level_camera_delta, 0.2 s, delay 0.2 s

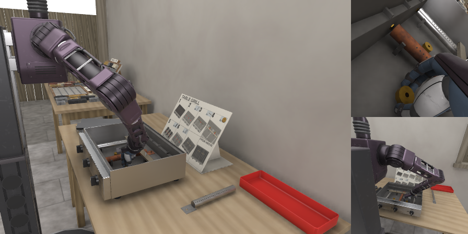R -189 524 914, 0 100 0, -53 0 85, 23, tips 12 21 104, 20 57 106, 6 57 105, -8 36 47, -18 35 43. Base. Camera 537, 1 31 95, 100 -3 0

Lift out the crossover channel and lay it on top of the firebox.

R500500500500500500513t500494500i500507500m500507500r500499505l500498505 B500500500
